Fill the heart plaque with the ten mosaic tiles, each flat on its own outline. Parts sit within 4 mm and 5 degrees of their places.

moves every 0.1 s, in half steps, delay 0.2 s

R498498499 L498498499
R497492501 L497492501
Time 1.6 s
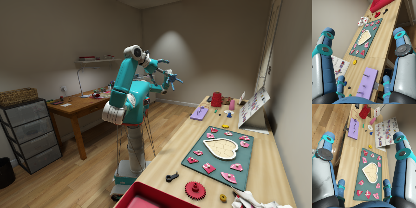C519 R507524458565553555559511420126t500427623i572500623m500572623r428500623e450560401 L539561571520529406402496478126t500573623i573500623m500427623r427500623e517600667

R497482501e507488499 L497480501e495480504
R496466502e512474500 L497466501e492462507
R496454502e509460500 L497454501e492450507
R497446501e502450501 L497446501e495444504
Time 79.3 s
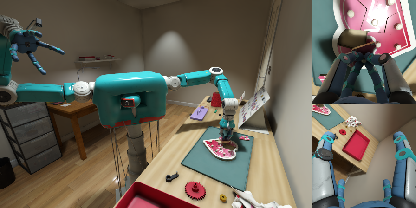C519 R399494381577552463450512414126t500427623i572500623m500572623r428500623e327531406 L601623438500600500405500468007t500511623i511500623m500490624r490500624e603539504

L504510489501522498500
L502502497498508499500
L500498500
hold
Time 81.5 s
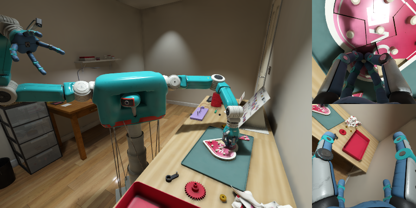C519 R399494381577552463450512414126t500427623i572500623m500572623r428500623e327531406 L605631432500600499400500504007t500511623i511500623m500490624r490500623e604550499

L500498500t500502500i502500500m500498500r498500500
Lt500504500i503500500m500497500r497500500
Lt500504500i504500500m500496500r496500500
Lt500504500m500494499r495500500
Lt500502500m500496499
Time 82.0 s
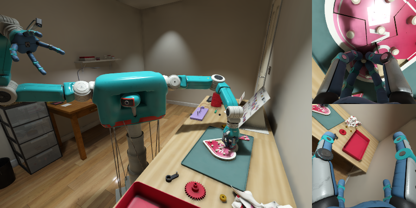C519 R399494381577552463450512414126t500427623i572500623m500572623r428500623e327531406 L605631432500600500400500504013t500514623i513500623m500488624r487500623e604550499

hold
Lr499500500
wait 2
L499494502
L499484502
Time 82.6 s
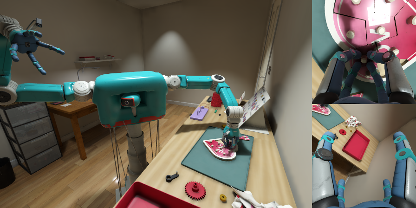C519 R399494381577552463450512414126t500427623i572500623m500572623r428500623e327531406 L605631432500600499400500504020t500517623i516500623m500483623r483500623e604550499

L504474505500498500500t500502500i502500500m500498500r498500500
L527462518500492500500
L555456536500486500500i502500500
L586468556500478500500
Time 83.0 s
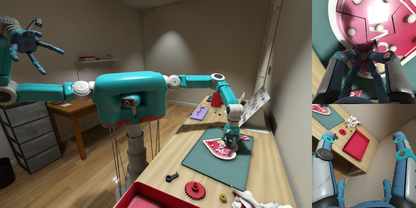C519 R399494381577552463451512414126t500427623i572500623m500572623r428500623e327531406 L605628432500600500400500503021t500518623i517500623m500483623r483500623e604548499

L606486569500472500500
L614498574500470500500
L614502571500470500500
L594512561502476501500
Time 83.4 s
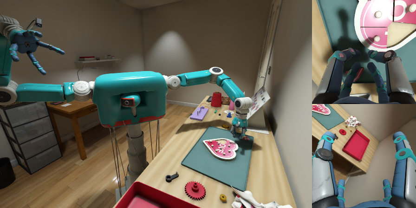C519 R399494381577552463451512414126t500427623i572500623m500572623r428500623e327531406 L625623444500600500401500486024t500519623i518500623m500481623r481500623e603538505

L570522547500482500500
L537518528500490500500
L512506511
hold
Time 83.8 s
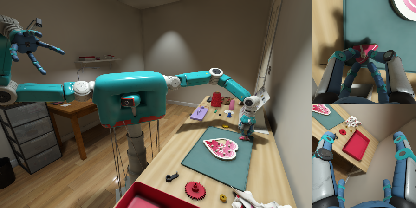C519 R399494381577552463451512414126t500427623i572500623m500572623r428500623e327531406 L643626456500600500405500470024t500519623i518500623m500481623r481500623e602540506

hold
L498510499501500498500
L499520502t500496500i496500500m500504500r505500500
L499526502t500495500i495500500m500505500r506500500
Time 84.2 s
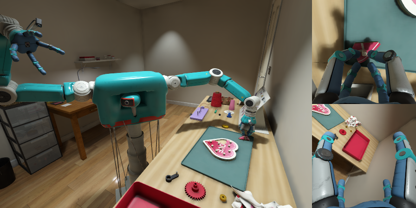C519 R399494381577552463451512414126t500427623i572500623m500572623r428500623e327531406 L644626457499600500405499469024t500519623i518500623m500481623r481500623e602541506

L499524502t500495500i495500500m500505500
L499516502t500495500i495500500m500505500r506500500
L499508502t500495500i495500500m500505500r506500500
Lt500495500i495500500m500505500r506500500
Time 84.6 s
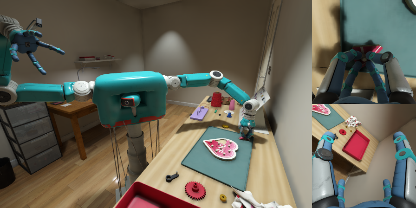C519 R399494381577552463451512414126t500427623i572500623m500572623r428500623e327531406 L643632457500600500405500469015t500514623i514500623m500486623r486500624e603544506

Lt500495500i494500500m500506500r505500499
L500498500t500497498i495500497m500505497r506500496
L500500500t500494496i490500494m500510494r511500493
L500498500
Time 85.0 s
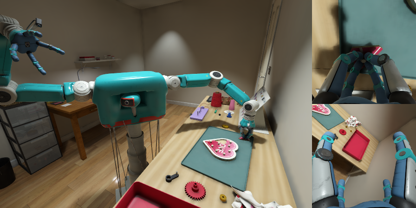C519 R399494381577552463450512414126t500427623i572500623m500572623r428500623e327531406 L643633457500600500405500469009t500510624i512500624m500488624r489500625e603545506

L500488500i491500495m500508495r510500495
L496474500
L480452495500504500500
L458438490500510500500
